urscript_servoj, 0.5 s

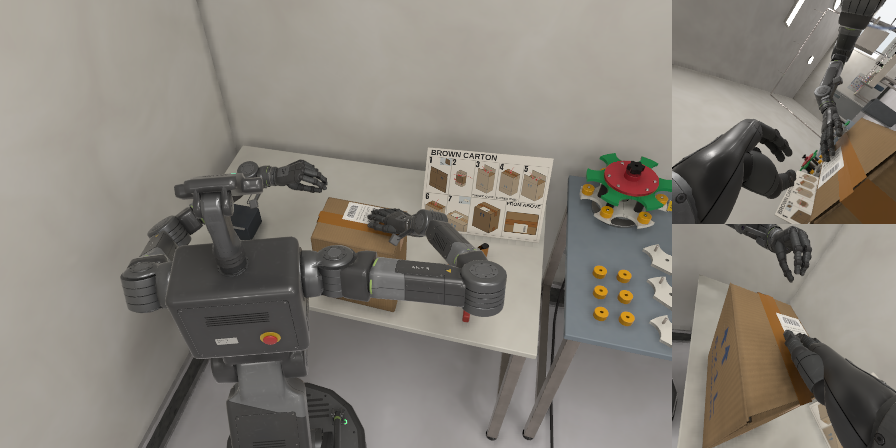R joints 75 112 -93 127 112 -31 -32, 294 -385 1003, 10 15 -98, 85 50 16, 30, tips 55 104 74, 27 143 97, 4 153 101, -18 145 97, -40 122 85. L joints 63 9 -64 72 144 -49 -95, 439 -190 1114, -5 -85 -53, 31 49 -81, 19, tips 15 -30 124, 23 -63 125, 6 -63 126, -10 -41 66, -21 -39 59. Torso joints 362. Base. Camera -770 -259 2228, 69 2 -73, -5 -100 -7
servoj([1.3154, 1.9498, -1.6290, 2.2083, 1.9578, -0.5493, -0.5669]) # right
rq_move(177) # right
set_thumb([0.055, 0.104, 0.074]) # right
set_index([0.027, 0.143, 0.097]) # right
set_middle([0.004, 0.153, 0.101]) # right
set_ring([-0.018, 0.145, 0.097]) # right
set_little([-0.040, 0.122, 0.085]) # right
servoj([1.0924, 0.1615, -1.1231, 1.2547, 2.5218, -0.8565, -1.6580]) # left
rq_move(205) # left
set_thumb([0.015, -0.030, 0.124]) # left
set_index([0.023, -0.063, 0.125]) # left
set_middle([0.006, -0.063, 0.126]) # left
set_ring([-0.010, -0.041, 0.066]) # left
set_little([-0.021, -0.039, 0.059]) # left
set_torso([0.362])
set_base([0.000, 0.000, 0.0000])

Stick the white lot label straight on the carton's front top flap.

servoj([1.2378, 1.8044, -1.5433, 2.2704, 1.6393, -0.5190, -0.1666]) # right
rq_move(183) # right
set_thumb([0.056, 0.104, 0.074]) # right
set_middle([0.005, 0.147, 0.108]) # right
set_ring([-0.018, 0.144, 0.098]) # right
set_little([-0.040, 0.123, 0.086]) # right
servoj([1.1844, 0.2200, -1.0843, 1.2906, 2.5389, -0.8867, -1.5484]) # left
set_thumb([0.014, -0.030, 0.124]) # left
set_index([0.023, -0.064, 0.125]) # left
set_base([0.000, 0.000, 0.0004])
